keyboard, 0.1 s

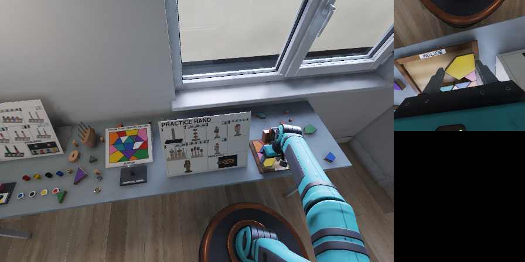R 377 843 416, 0 100 0, -99 0 -15, 74. Camera 898, 1 82 58, 100 -1 0

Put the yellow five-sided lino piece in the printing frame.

> f3 x3
